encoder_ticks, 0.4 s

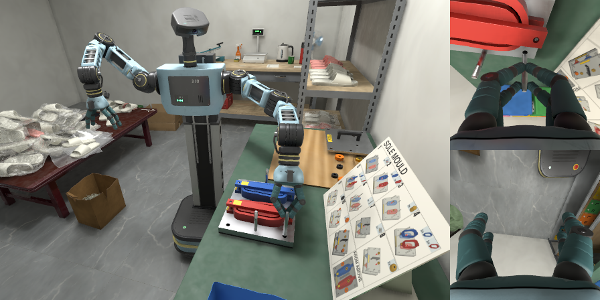R joints 25 132 -22 135 -56 71 112, 303 -360 197, 0 0 -100, 0 100 0, 112, tips 19 -66 131, 19 66 131, -19 66 131, -19 -66 131. L joints 76 43 -66 49 -108 66 91, 693 417 108, 46 -1 -89, 3 100 0, 0, tips 19 7 130, 19 -7 130, -19 -13 132, -19 11 132. Torso joints 684. Base. Camera 1237 321 603, -87 -12 -48, -12 99 -3
2332,3552,1801,3584,1414,2854,3319,112,19,-66,131,19,66,131,-19,66,131,-19,-66,131,2916,2542,1295,2600,825,2800,3083,0,19,7,130,19,-7,130,-19,-13,132,-19,11,132,684,0,0,2048

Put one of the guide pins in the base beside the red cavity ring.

2332,3552,1801,3584,1414,2854,3319,112,19,-66,131,19,66,131,-19,66,131,-19,-66,131,2902,2547,1293,2610,821,2784,3089,0,19,6,129,19,-3,129,-19,-6,129,-19,5,129,684,0,0,2048
